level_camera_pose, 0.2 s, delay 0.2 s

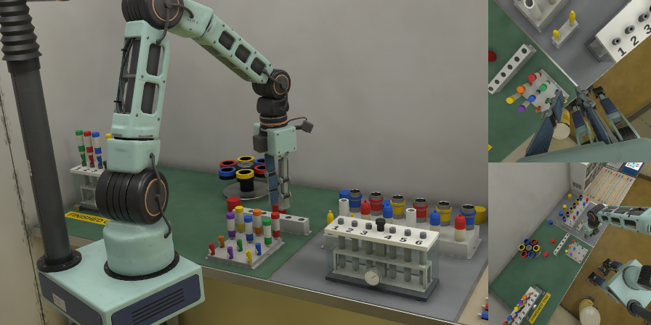R 38 602 1485, 0 100 -1, 51 -1 -86, 30. Base. Camera 1640, -2 32 95, 100 7 0
R509651621500600499551499414030 B500500500

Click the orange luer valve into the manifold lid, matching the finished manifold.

R495653629500600500574500433030
